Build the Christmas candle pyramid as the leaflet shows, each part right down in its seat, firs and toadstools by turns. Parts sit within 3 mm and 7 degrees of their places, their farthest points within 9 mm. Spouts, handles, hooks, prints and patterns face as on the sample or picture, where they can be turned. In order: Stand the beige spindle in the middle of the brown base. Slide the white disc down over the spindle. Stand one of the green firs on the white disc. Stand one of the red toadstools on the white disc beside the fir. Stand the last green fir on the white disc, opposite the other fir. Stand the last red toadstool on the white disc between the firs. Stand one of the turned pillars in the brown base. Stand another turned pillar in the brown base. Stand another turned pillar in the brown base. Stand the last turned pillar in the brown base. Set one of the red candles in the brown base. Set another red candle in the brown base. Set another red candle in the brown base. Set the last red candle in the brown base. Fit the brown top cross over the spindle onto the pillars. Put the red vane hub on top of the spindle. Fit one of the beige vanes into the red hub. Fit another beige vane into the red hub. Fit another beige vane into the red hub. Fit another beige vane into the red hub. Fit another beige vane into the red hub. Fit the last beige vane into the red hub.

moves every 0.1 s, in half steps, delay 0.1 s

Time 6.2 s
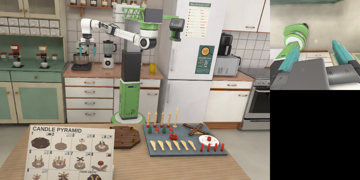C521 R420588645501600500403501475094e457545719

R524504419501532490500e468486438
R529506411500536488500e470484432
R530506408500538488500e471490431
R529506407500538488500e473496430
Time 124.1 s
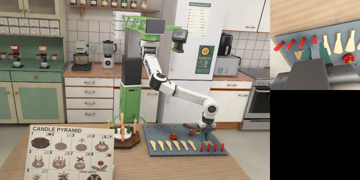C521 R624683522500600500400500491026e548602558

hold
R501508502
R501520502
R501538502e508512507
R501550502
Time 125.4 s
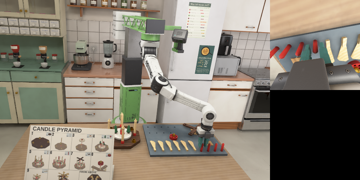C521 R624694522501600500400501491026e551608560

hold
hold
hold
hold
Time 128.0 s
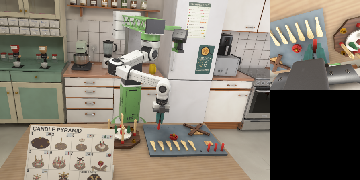C521 R548659532501600499400501495012e474585579

R393486519
R394486520
R395486522500502500500e442476575
R396488524
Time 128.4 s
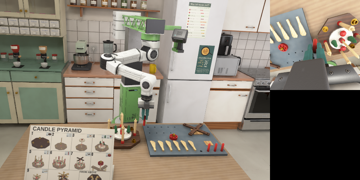C521 R527657535500600500400500497012e463583591

R395490526500502500500
R397492530
R397496534501502502500
R399500538e468484581
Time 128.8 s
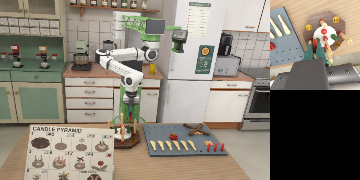C521 R502654542500600499400500498012e451578612

R404506546500502500500e473484581
R413514558500502500500
R433528567
R453540571500502500500
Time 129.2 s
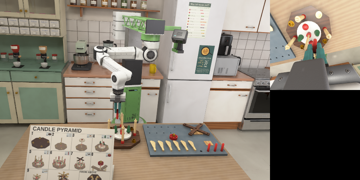C521 R483657553500600499400500499012e446577630

R466562569
R473576562
R482584545e502542536
R488580528e506544518
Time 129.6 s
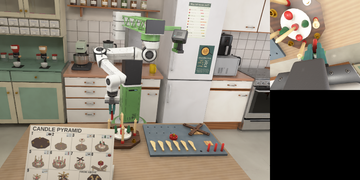C521 R476671566501600500400501500012e445586643

R494562513e506538506
R499538505
R500516500
hold
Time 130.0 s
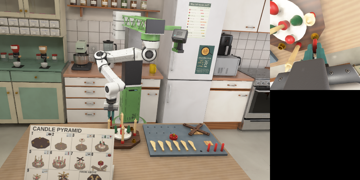C521 R475682569500600500400500500012e446592644

hold
hold
R501506502
R501512502
R501518502
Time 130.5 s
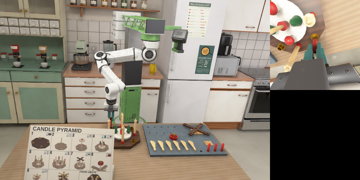C521 R475684569500600500400500500012e446593644

R500518500
R500520500
R500522500
R501524502
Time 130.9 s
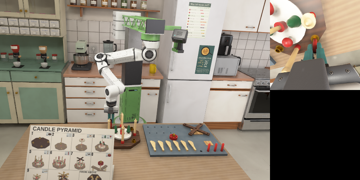C521 R475687569500600500400500500012e447595643

R501524502
R501518502
hold
hold
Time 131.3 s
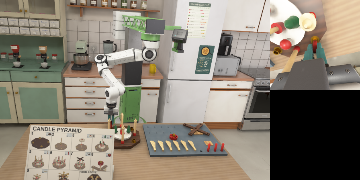C521 R475689569500600499400500500012e447597643

R501506502
R501500502502500499512
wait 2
R501498502500500500500
hold
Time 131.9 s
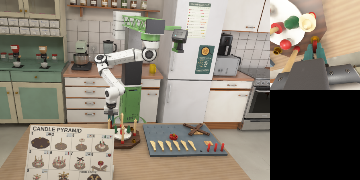C521 R475689569500600500400500500014e447597643

hold
R499498498
R499486498
R500470500
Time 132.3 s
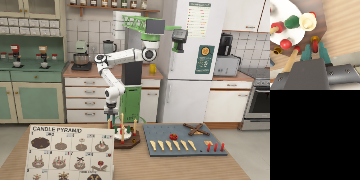C521 R475689569500600500400500500024e447596643

R500444500
R502420499e490442506
R506400494e489428502
R515396489e493432492
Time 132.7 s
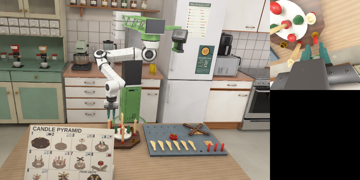C521 R475672569500600499400500500024e445585644

R533406474500500500500e497446471
R554422457497500499500e501462451
R573448443497498499500e507482424
R583472436497498499500e513498407
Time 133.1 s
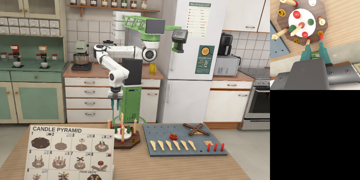C521 R486655560500600498400500500024e445576635

R590492436497498499500
R592498439496498500500
R598502445496500500500
R601504451495500499500
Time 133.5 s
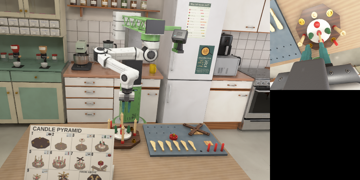C521 R503654549500600496400500498024e449578619

R604506456495498499500e541518411
R604508460496498500500e546518413
R606510464496498500500e554520413
R606512468495498499500e556524421
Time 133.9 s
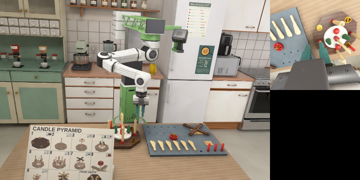C521 R525656539500600493400500498024e458583599

R607510473493498500500e561526425
R608510474493498500500e568520426
R608512474
R609512476496498500500
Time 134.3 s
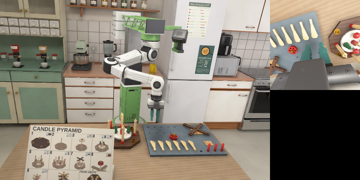C521 R551659532501599489400500496024e475589578

R609512480493498500500
R610514482493498500500e582518445
R608514483495498499500e586514450
R609516485495498499500e594518455
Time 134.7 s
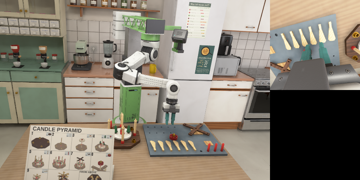C521 R575662528501599485400500495024e494593566

R610516487493498500500e595518461
R610514487493498500500e598516466
R610514489495498499500e599514472
R610514489495498499500e601512478
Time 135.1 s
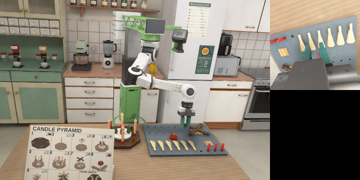C521 R599665526501598481400500494024e515596558

R611514491495498499500e602512484
R609516492495498499500e602512492
R607520493493498500500e606512499
R603524493493498500500e602514505
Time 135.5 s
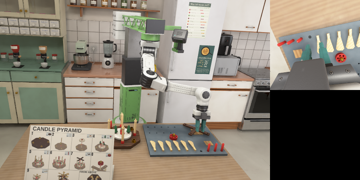C521 R622669524502597477400500492024e538599556

R583540496495498499500e583522512
R555554496e562528515
R526550497497498499500e533526513
R509536499e514518508
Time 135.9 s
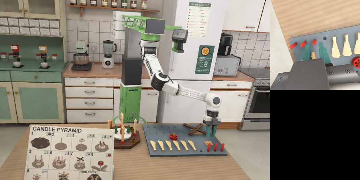C521 R635678523502597475400500491024e551602558

R500518500
hold
R499500498
R500500500
hold
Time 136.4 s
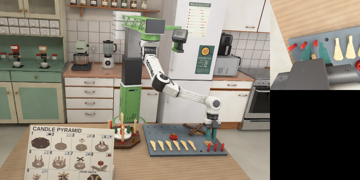C521 R636682523502597474400500491024e553605559

R499506503
R499514503
R500526500
R500536500
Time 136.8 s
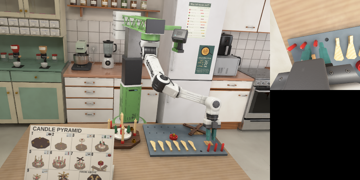C521 R635683523502597474400500491024e553606559

R501544502
R501542502
R499532503
R498518501
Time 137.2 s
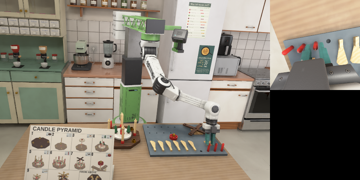C521 R636693523502597474400500491024e556612562

hold
hold
R502498499500500500475
Re501490497
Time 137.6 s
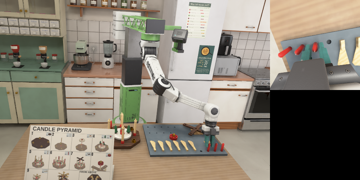C521 R635694523502597474400500491024e556612563

hold
hold
hold
hold
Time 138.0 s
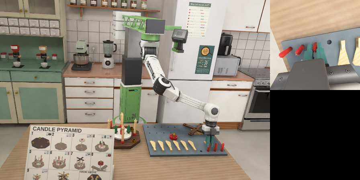C521 R636694523503597474400500491013e556611562

R498498501
R498488501
R498472501
R495446499
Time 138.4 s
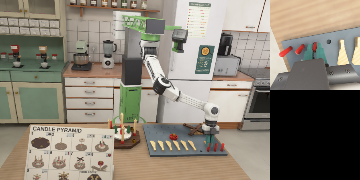C521 R635692523502597474400500491012e556611562

R485426497
R461418497e447458477
R437426495500502500500e427458478
R414448492e410470485
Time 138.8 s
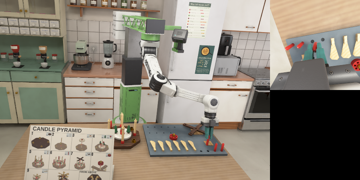C521 R628675522503596474400500491012e544602557

R402470490e402484495
R393484488501502502500e400490503
R392492489e399492510
R391494492500502500500e401492516
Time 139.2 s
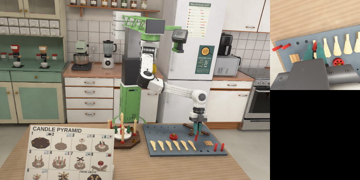C521 R606671520502597474400500492012e523599557

R393494491500502500500e404490521
R393494491e407492527
R393494491500502500500e409488530
R392494493502504499500e412488535
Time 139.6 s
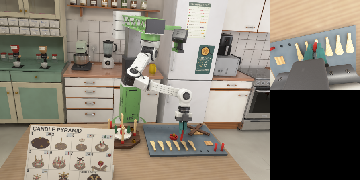C521 R583670518502596474400500494012e502597563

R392494493e416488539
R392494493501502502500e420484542
R390492494e424482544
R391494496500502500500e425484550
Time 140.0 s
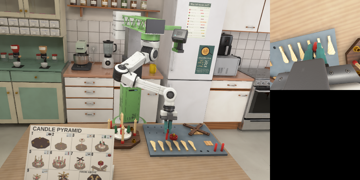C521 R562669517501597474400500495012e489595569

R391494496500502500500e431482552
R392494498500502500500e436480553
R393494500500502500500e440482556
R393494500500502500500e446482555
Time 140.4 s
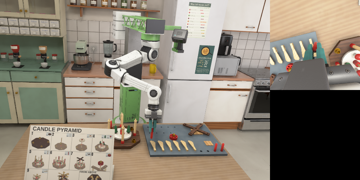C521 R536667516501597474400500497012e470590584

R392496501501504502500e451480554
R391496503e453480558
R391496508500502500500e455480561
R393496511e459482561
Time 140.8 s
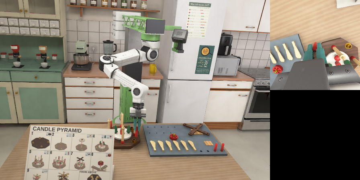C521 R513667517501597474400500498012e460586596

R394496518500502500500e464486561
R398498527e466486561
R405504539500502500500e468488565
R417518548e471500570
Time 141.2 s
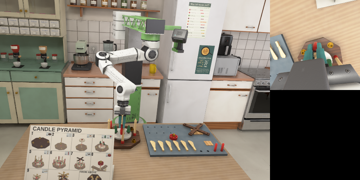C521 R491667523500597474400500500012e452583610

R429534553500502500500e477510567
R450556541e488528546
R470566524e498540524
R486556513e503538510
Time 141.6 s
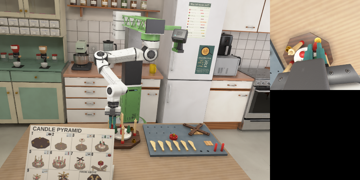C521 R479677531500597474400501500012e449589620

R496536505e504526502
R498518501e502510499
hold
R500498500
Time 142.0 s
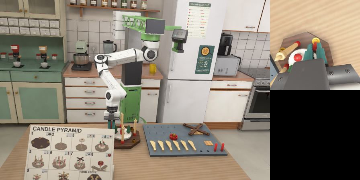C521 R479682532500597474400500501012e450592620

hold
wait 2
R500506500498500501500
R502514499496500500500
R500518500
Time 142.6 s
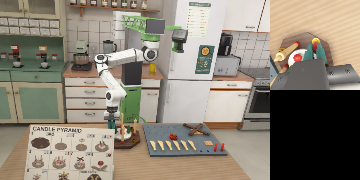C521 R479684532500596473400500500012e450593621

R500518500
R500520500
R500522500
R501526502
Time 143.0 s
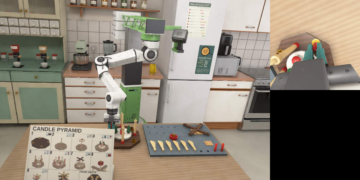C521 R479687532500596472400500501012e451596621

R501526502
R501518502
R501514502
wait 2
R501510502
R501506502
R500504500
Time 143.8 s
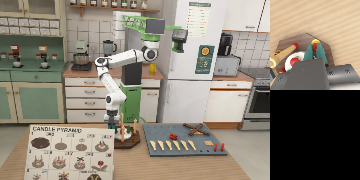C521 R479689532500596472400500500012e451598621

R500500500502500499512
hold
hold
hold
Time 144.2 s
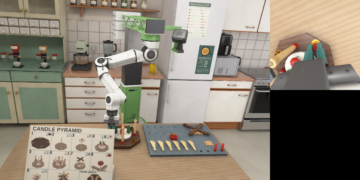C521 R479689532500596473400500500016e451598621

hold
hold
R500496500
R500486500
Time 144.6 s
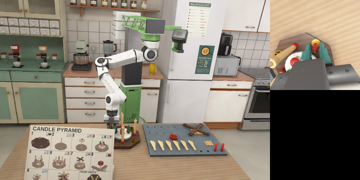C521 R479689532500596473400500500024e451597621

R500472500
R500446500e490460503
R503422501e488440503
R516408495500498500500e491436496
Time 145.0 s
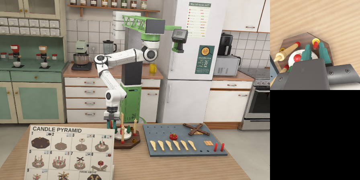C521 R479681532500596473400500500024e450593621

R533408490500496500500e496438489
R558422480500492500500
R577444474500488500500
R592474467500484500500
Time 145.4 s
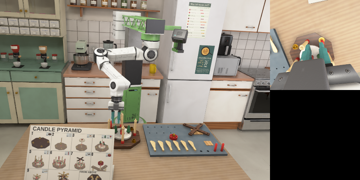C521 R490662528502596472400500495024e450580616

R601494467500484500500e529502427
R605504469502484499500
R605508474500484500500
R606510475500484500500
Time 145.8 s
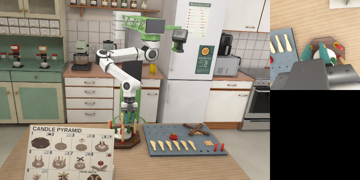C521 R512662521505596473401500483024e457582601

R608510479500482500500e547516429
R608508483500482500500e549510432
R609508488500484500500e554514434
R608508490500484500500e558516436
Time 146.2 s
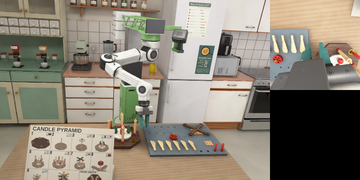C521 R535664517508596474404500471024e467585586

R607508493500484500500e562516439
R607506493500484500500e564512442
R608508495500484500500e567512445
R608508499500484500500e569518451
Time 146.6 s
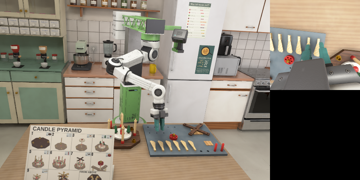C521 R559666516510596476409500459024e481588573

R609508501499484498500e572516453
R609508504499484498500e576512456
R608508507500484500500e580510458
R608506507500482500500e585512462
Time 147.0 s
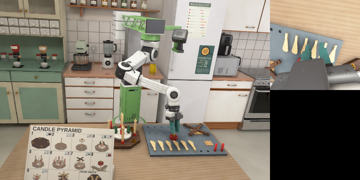C521 R579667516513596477413500450024e493590566

R608508507500482500500e583510468
R609508508500484500500e588512472
R608506511500484500500e588510476
R607506512500484500500e593510481
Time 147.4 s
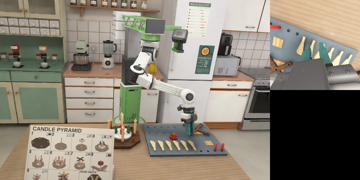C521 R606669518516597480421500438024e517593557

R607508512500484500500e591504486
R608508514500484500500e594506491
R609506515499484498500e593506497
R607508516499484498500e596508502
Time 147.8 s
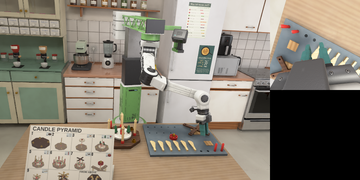C521 R629671521518597482429500429024e538594555

R599512514500486500500e593510508
R577530513500490500500e577518513
R552544509500492500500
R525542504
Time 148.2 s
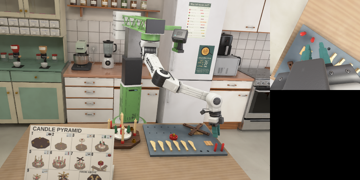C521 R646677524519597484435500424024e555598557

R510532501
R502516499
hold
hold
